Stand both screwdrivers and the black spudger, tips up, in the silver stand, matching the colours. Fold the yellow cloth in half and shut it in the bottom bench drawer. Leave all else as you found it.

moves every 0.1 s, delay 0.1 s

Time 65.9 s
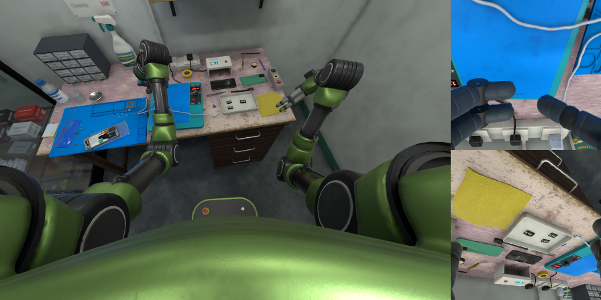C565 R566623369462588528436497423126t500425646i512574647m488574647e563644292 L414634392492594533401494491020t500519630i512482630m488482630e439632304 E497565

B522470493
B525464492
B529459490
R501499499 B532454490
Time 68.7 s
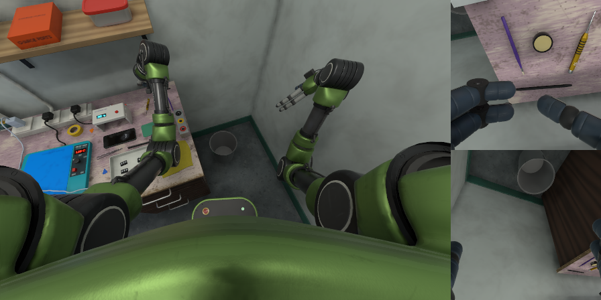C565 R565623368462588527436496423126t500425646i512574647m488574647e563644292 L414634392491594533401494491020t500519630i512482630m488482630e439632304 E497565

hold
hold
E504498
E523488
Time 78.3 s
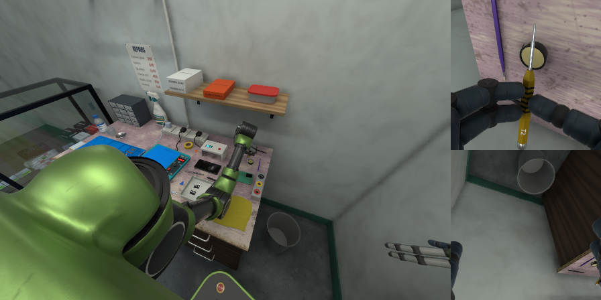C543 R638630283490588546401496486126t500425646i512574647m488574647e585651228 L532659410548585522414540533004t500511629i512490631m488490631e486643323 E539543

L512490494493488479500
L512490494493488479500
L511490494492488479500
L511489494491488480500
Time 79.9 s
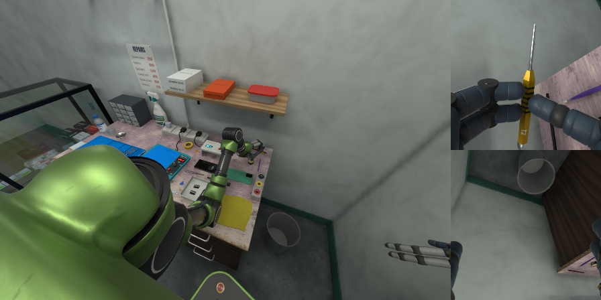C543 R638630283490588546401496486126t500425646i512574647m488574647e585651228 L546646403585540534467591474004t500511629i512490630m488490630e478649318 E539543

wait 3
L500499499
hold
hold
L501496495496497495500
L503493490492493489500
L503492486489490484500
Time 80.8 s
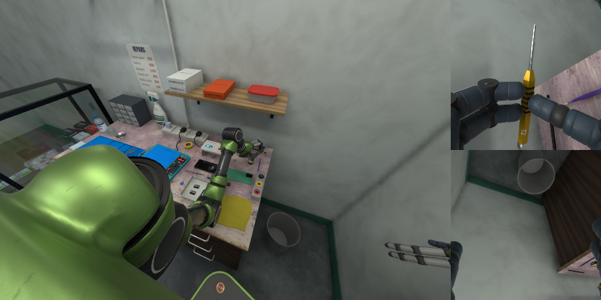C543 R638630283490588546401496486126t500425646i512574647m488574647e585651228 L546645402586539534470591471004t500511629i512490630m488490630e478649318 E539543

L503491483488489482500
L502493481487489481500
L501494480487489481500
L500496478488488481500
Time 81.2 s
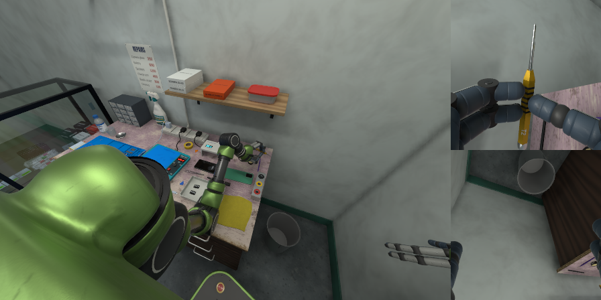C543 R638630283490588546401496486126t500425646i512574647m488574647e585651228 L548643397587527541493590457004t500511629i512490630m488490630e475653312 E539543

L499497477488488481500
L498498474489488481500
L497499473488488481500
L496499473488488482500
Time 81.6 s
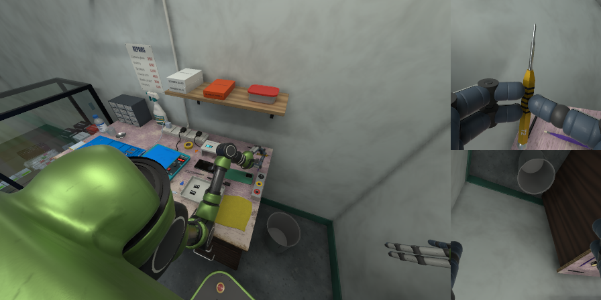C543 R638630283490588546401496486126t500425646i512574647m488574647e585651228 L547642390585515550518582446004t500511629i512490630m488490630e471657301 E539543

L495499474488489482500
L495499474488489482500
L495499475488489481500
L496499476487489481500
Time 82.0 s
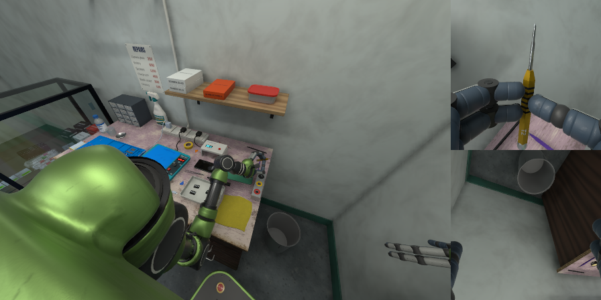C543 R638630283490588546401496486126t500425646i512574647m488574647e585651228 L546642382580506560541568439004t500511629i512490630m488490630e467661288 E539543

L496499477487489482500
L495500477487489482500
L495500477487489482500
L494501478486489482500
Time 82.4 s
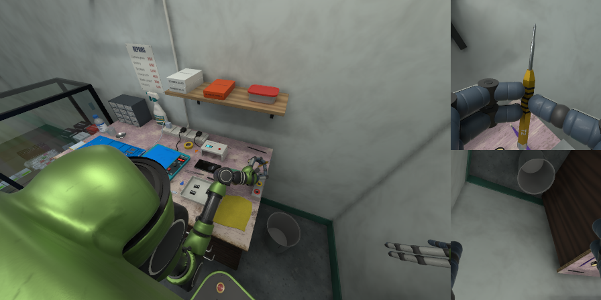C543 R638630283490588546401496486126t500425646i512574647m488574647e585651228 L545641375572499569561548437004t500511629i512490630m488490630e462662275 E539543

L494502479486489482500
L494504480486489482500t500498500
L494505481486489483500
L494508482487490484500
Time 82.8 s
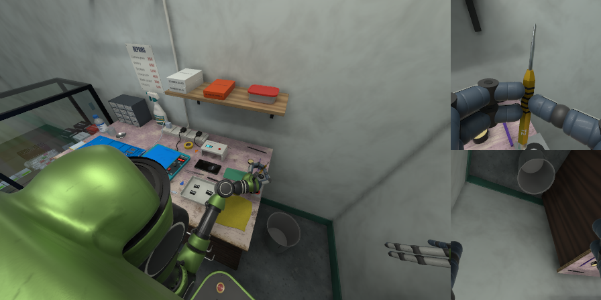C543 R638630283490588546401496486126t500425646i512574647m488574647e585651228 L543642369563498578576525440004t500511629i512490630m488490630e456662263 E539543

L493509484488490485500
L494511488490491488500
L496510491492493491500
L497507495
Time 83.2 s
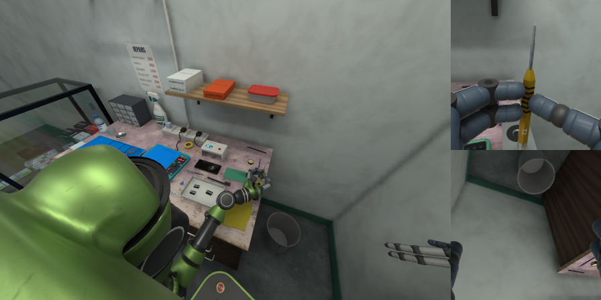C543 R638630283490588546401496486126t500425646i512574647m488574647e585651228 L541645364553499585585504447004t500511630i512490630m488490630e450660256 E539543

L498503498498498497500
hold
hold
hold
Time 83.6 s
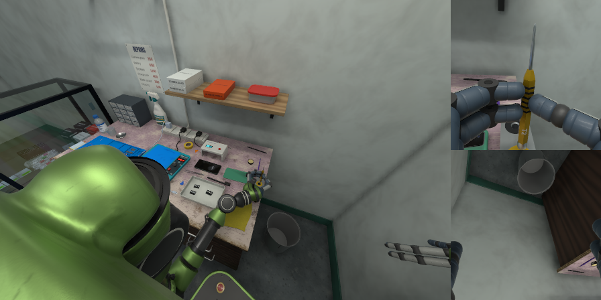C543 R638630283490588546401496486126t500425646i512574647m488574647e585651228 L541647364551500586586500449004t500511630i512490630m488490630e449660254 E539543

L498504499
L497508499
L496510499
L497510499
L498508500
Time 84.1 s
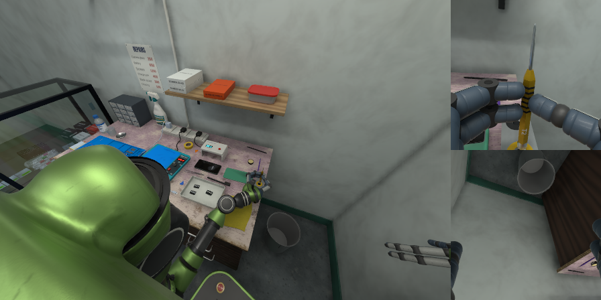C543 R638630283490588546401496486126t500425646i512574647m488574647e585651228 L540649363551500586586500449004t500511630i512490630m488490630e448660254 E539543

L499507500
L500507500
L500508500
L499511499
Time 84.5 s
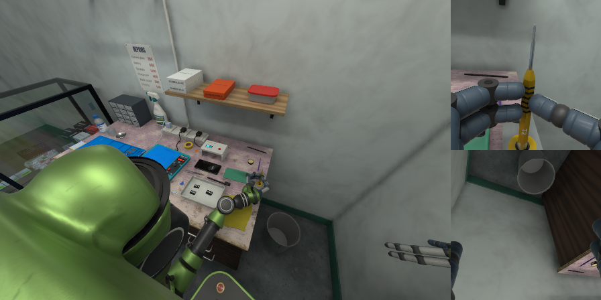C543 R638630283490588546401496486126t500425646i512574647m488574647e585651228 L540651364551500586586500449004t500511630i512490630m488490630e448660253 E539543

L499513499
L499515499
L499515500
L499511500
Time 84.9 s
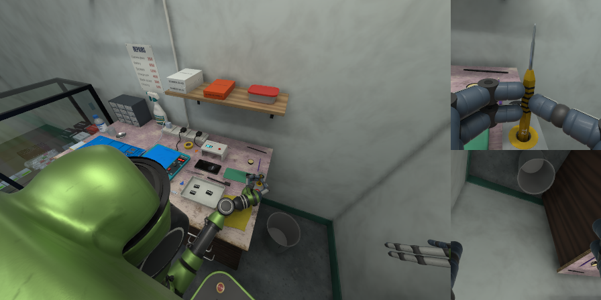C543 R638630283490588546401496486126t500425646i512574647m488574647e585651228 L540656363551500586586500449004t500511630i512490630m488490630e448659253 E539543

hold
hold
hold
hold
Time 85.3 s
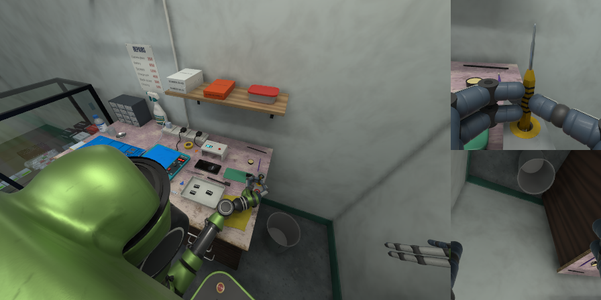C543 R638630283490588546401496486126t500425646i512574647m488574647e585651228 L540658364551500586586500449004t500511630i512490630m488490630e448659253 E539543

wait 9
R500499496498502499500t500508500i500492500m500492500 Lt500499499i500501499m500501499
R502499492496505497500t500512500i500488500m500488500 Lt500499500i500501500m500501500
R503499486492508495500t500511500i500489500m500489500 Lt500502500i500498500m500498500
R504499481490511493500t500510499i500490499m500490499 L499499498t500503500i500497500m500497500
R505498478488512492500t500511500i500489500m500489500 L494497490t500505500i500496500m500495500
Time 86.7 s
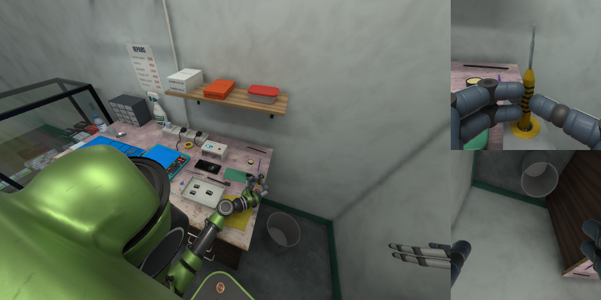C543 R639630281494590543400498490110t500436646i512563647m488563647e585651229 L540658364551500586586500449005t500512630i512490631m488490631e448659253 E539543

R505498477487513492500t500511500i500489500m500489500 L489493481t500507500i500493500m500493500
R505497476486514492500t500512500i500488500m500488500 L486483473500498499500
R505497476486514492500t500511498i500489497m500489497 L487473471499495497500t500503500
R505497475486514492500t500511494i500489493m500489493 L491459480497491492500
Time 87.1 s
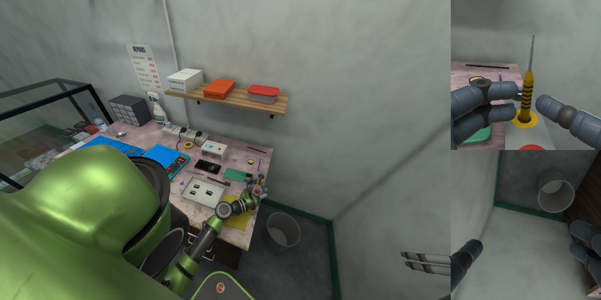C543 R641630274508595530400507504084t500448646i512550647m488550647e583652230 L538657359551500586586500449018t500518630i512484631m488484631e445658249 E539543

R504497476486514492500t500512487i500488486m500488486 L494449492495489487500
R504496476486514492500t500512486i500488487m500488487 L496443509493489482500
R503496476486514492500t500511490i500489491m500489491 L496443521491491480500
R503496477487513492500t500511495i500489496m500489496 L496445529490493479500
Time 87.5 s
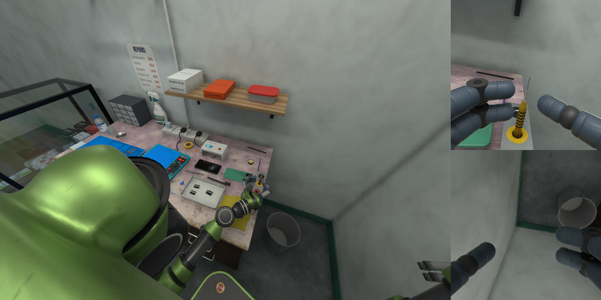C543 R643629266520597513403517518053t500464635i512534635m488534635e581652232 L535642355541499591590487459020t500519630i512482631m488482631e439657248 E539543

R502497480489511493500t500510498i500490498m500490498 L494449530490495481500
R502497484491509495500t500506499i500494499m500494499 L494459526492497484500
R501497488493507496500t500506500i500495500m500495500 L493469520494498488500
Rt500505500i500496500m500496500 L495481512
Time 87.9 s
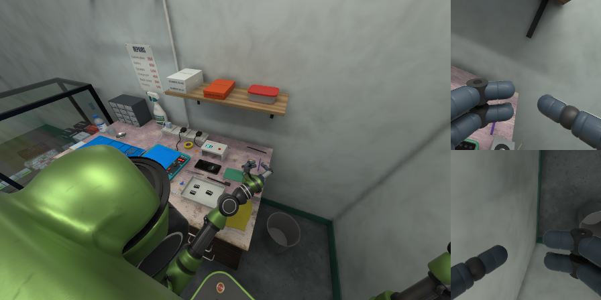C543 R645628258528596498408528528030t500476630i512523630m488523630e579652233 L533626365535501594588464468020t500519630i512482631m488482631e447660255 E539543

Rt500505498i500497499m500497499 L497490505498499496500
R499499498t500502500i500498500m500498500
Rt500504498i500497499m500497499
Rt500499501i500500501m500500501
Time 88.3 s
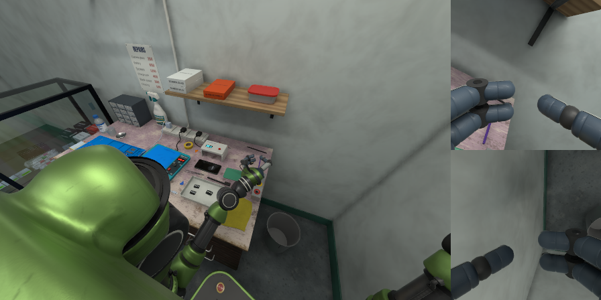C543 R645628257530595493410531530021t500481629i512519630m488519630e578652233 L532621368534502594585457470020t500519630i512482631m488482631e450661257 E539543

Rt500503498i500498499m500498499
Rt500499501i500500501m500500501 B500500501
B500500506
B500500512
B500501519
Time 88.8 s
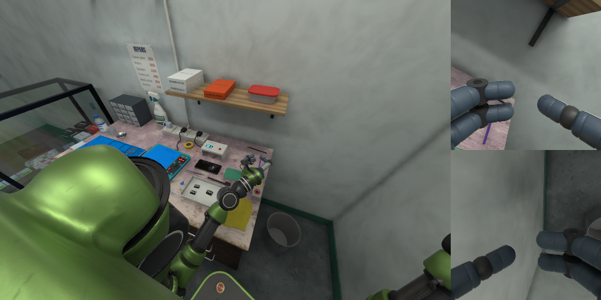C543 R645628256530595493410531530019t500482629i512518631m488518631e578652233 L532621368534502594585457470020t500519630i512482631m488482631e449661257 E539543

B500501525
B499501532
B499501538
B499502544
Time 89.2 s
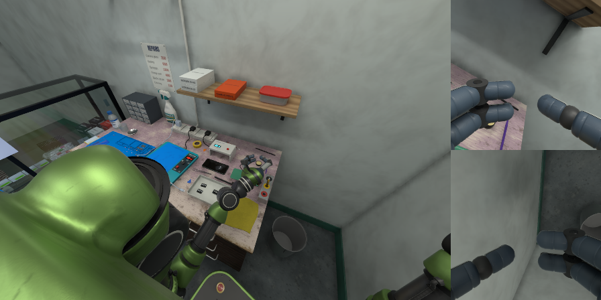C543 R645628256530595493410531530019t500481629i512518631m488518631e578652233 L532621368534502594585457470020t500519630i512482631m488482631e449661257 E539543

B500502549
B499502554
B499502560
B499502565
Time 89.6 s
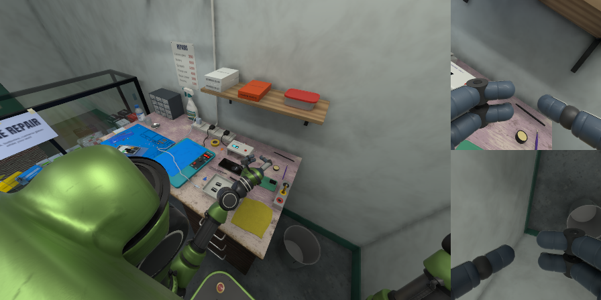C543 R645628256530595493410531530019t500481629i512518631m488518631e578652233 L532621368534502594585457470020t500519630i512482631m488482631e450661257 E539543

R499499499 B499502569
B499502573
B499502576
B499503579
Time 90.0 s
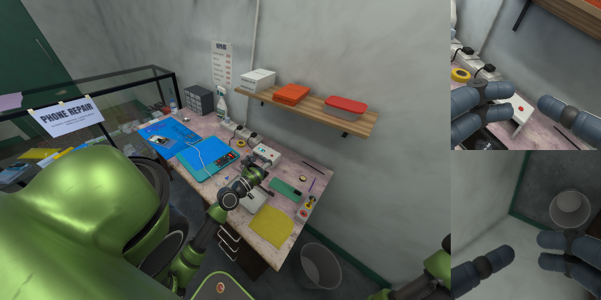C543 R645628256530595493410531530019t500481629i512518631m488518631e578652233 L532621368534502594585457470020t500519630i512482631m488482631e449661257 E539543

B498503582
B498503585
B499503586
B499503587
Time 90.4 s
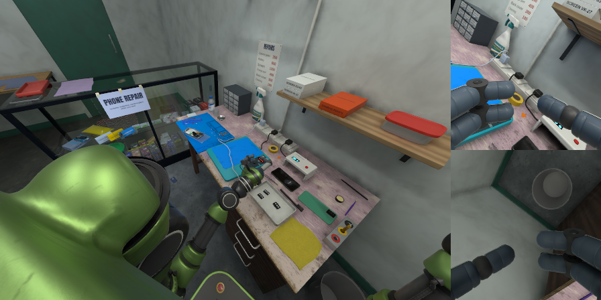C543 R645628256530595493410531530019t500481629i512518631m488518631e578652233 L532621368534502594585457470020t500519630i512482631m488482631e449661257 E539543

B498502588
B498502588
B499503587
B499503586
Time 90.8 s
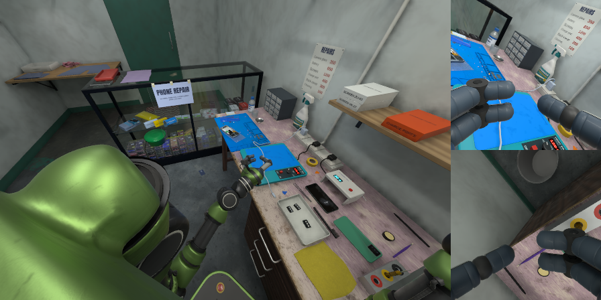C543 R645628256530595493410531530019t500481629i512518631m488518631e578652233 L532621368534502594585457470020t500519630i512482631m488482631e449661257 E539543

B499503586
B499503584
B499503581
B498502578
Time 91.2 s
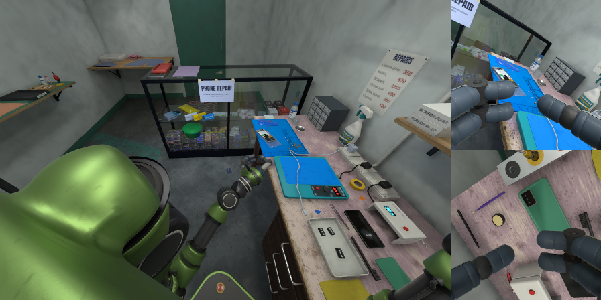C543 R645628256530595493410531530019t500481629i512518631m488518631e578652233 L532621368534502594585457470020t500519630i512482631m488482631e449661257 E539543

B498502576
B499502572
B499503568
B499502563
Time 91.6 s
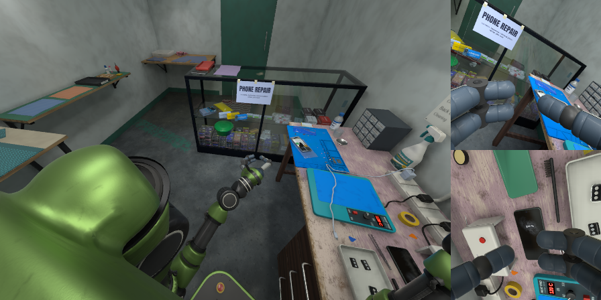C543 R645628256530595493410531530019t500481629i512518631m488518631e578652233 L532621368534502594585457470020t500519630i512482631m488482631e450661257 E539543

B499502558
B499502553
B499502548
B500501542
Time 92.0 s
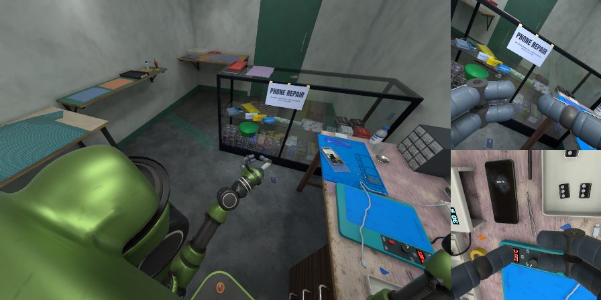C543 R645628256530595493410531530019t500481629i512518631m488518631e578652233 L532621368534502594585457470020t500519630i512482631m488482631e450661257 E539543

B500501536
B500501530
B499501523
B500500517
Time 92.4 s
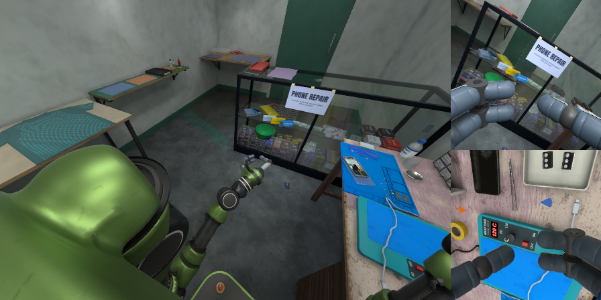C543 R645628256530595493410531530019t500481629i512518631m488518631e578652233 L532621368534502594585457470020t500519630i512482631m488482631e449661257 E539543

B500500510
B501500506
B510502510
B523504522
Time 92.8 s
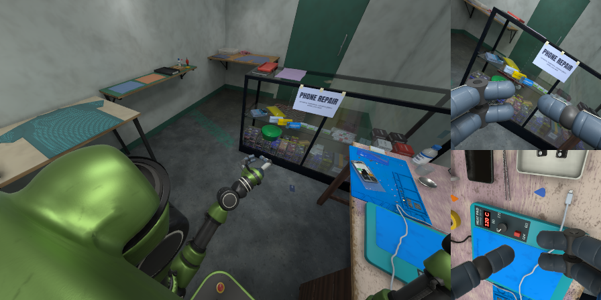C543 R645628257530595493410531530019t500481629i512518631m488518631e578652233 L532621368534502594585457470020t500519630i512482631m488482631e450661257 E539543

B533506530
B532505530
B521503520
hold
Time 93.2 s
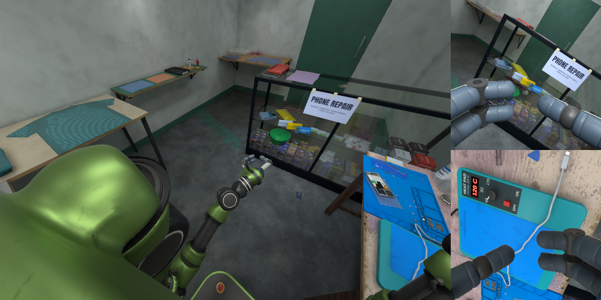C543 R645628256530595493410531530019t500481629i512518631m488518631e578652232 L532622368534502594585457470020t500519630i512482631m488482631e449661257 E539543

hold
hold
hold
hold
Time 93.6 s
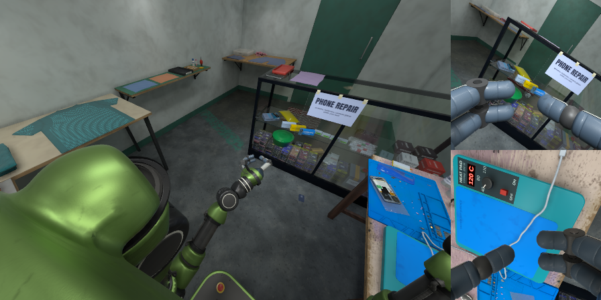C543 R645627256530595493410531530019t500481629i512518631m488518631e579653234 L532620368534502594585457470020t500519630i512482631m488482631e450661258 E539543

hold
hold
hold
hold
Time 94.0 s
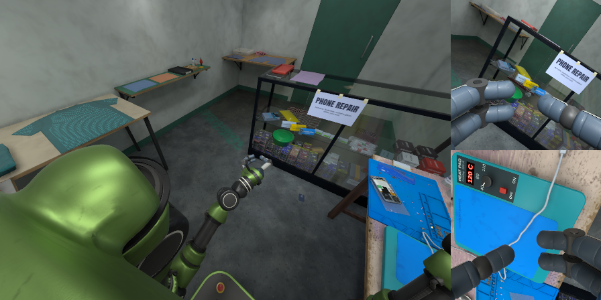C543 R645628256530595493410531530019t500481629i512518631m488518631e578652233 L532621368534502594585457470020t500519630i512482631m488482631e449661257 E539543

hold
hold
hold
hold
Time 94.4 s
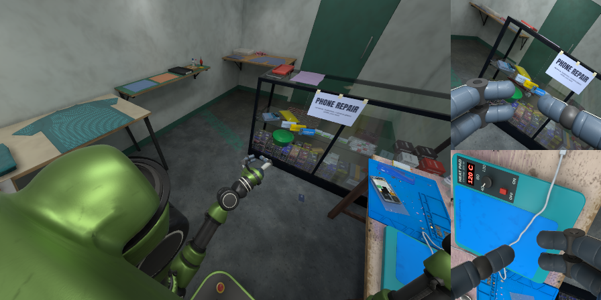C543 R645628256530595493410531530019t500481629i512518631m488518631e578652233 L532621368534502594585457470020t500519630i512482631m488482631e450661257 E539543

E495499
E480499
E456500
E428500
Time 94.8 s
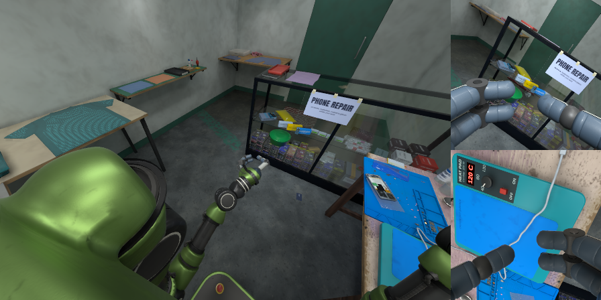C543 R644628262530595494409531526019t500481629i512518631m488518631e578653237 L527621369530502595586457474020t500519630i512482631m488482631e448661255 E536543

E400500
E374500
E353500
E337499
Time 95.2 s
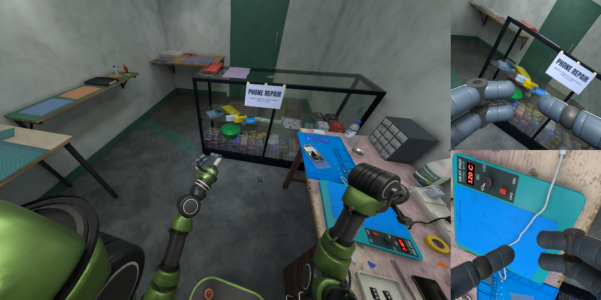C543 R617628320530595507406531486019t500481629i512518631m488518631e568653269 L466621369488502599590457512020t500519630i512482631m488482631e442661233 E512543

E327499
E323499
E325500
E333500
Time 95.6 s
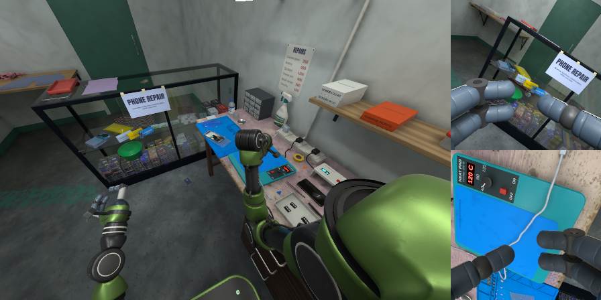C543 R526628376518595525439531427019t500481629i512518631m488518631e523653306 L381621313425502566559457568020t500519630i512482631m488482631e453661195 E470543

E346500
E364500
E388500
E415500
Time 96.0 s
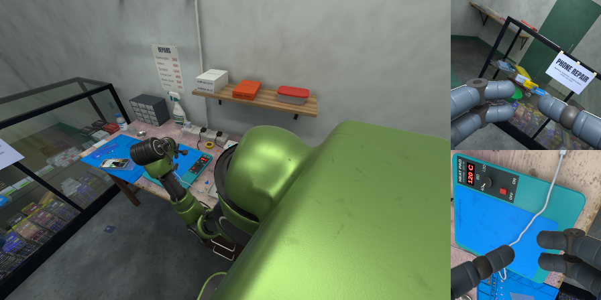C543 R431628364499595531495531405019t500481629i512518631m488518631e471653306 L354621225400502507506457590020t500519630i512482631m488482631e482661175 E433543

E446500
hold
hold
hold
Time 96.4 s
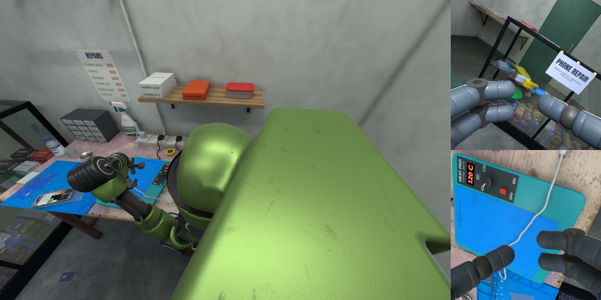C543 R401628344491595530518531407019t500481629i512518631m488518631e454653297 L359621192401502484484457589020t500519630i512482631m488482631e495661173 E419543

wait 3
R502499502
R505500511502502500500
R510500524503504500500
R516500541506507500500
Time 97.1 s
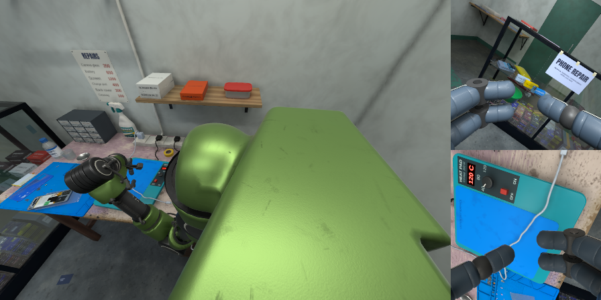C543 R400628344491595530518531407019t500481629i512518631m488518631e453653297 L359621191402502483484457589020t500519630i512482631m488482631e496661173 E419543

R521500554507509501500
R524500562509510501500
R526501564509510501500
R527501565510510501500
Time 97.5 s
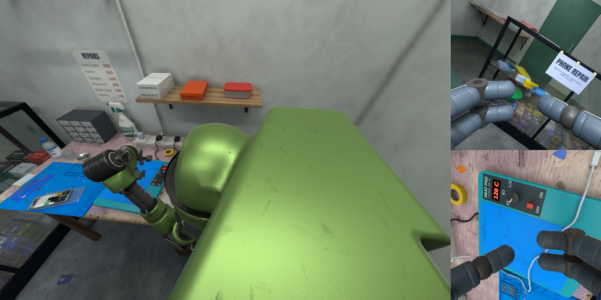C543 R406628360494593537510537408019t500481629i512518631m488518631e456653302 L359621191401502483484457589020t500519630i512482631m488482631e496661173 E419543

R529501564510510501500
R530502564510510501500
R531502563510510501500
R531503563509509501500
